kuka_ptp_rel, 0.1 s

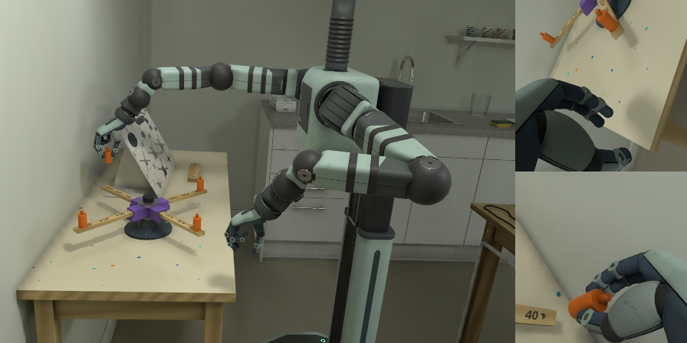R joints 92 17 82 43 50 2 -75, 709 -149 187, 0 1 -100, 97 22 0, 14, tips 13 26 104, 20 53 105, 5 52 105, -8 36 47. L joints 121 117 49 139 54 14 -103, 302 321 116, -1 1 -100, -88 48 1, 34, tips 12 -16 104, 20 -63 106, 5 -63 105, -8 -34 56. Torso joints 796. Base. Camera 397 1282 620, -11 -94 -31, -99 9 7

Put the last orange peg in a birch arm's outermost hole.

R: PTP_REL {A1 -1.79, A2 -0.66, A3 -0.40, A4 -1.54, A5 -2.10, A6 -0.22, A7 -1.34}
R: GRIP(0.3)
L: PTP_REL {A1 -0.03, A2 0.07, A3 0.14, A4 -0.05, A5 0.08, A6 -0.14, A7 -0.05}
L: GRIP(35.2)
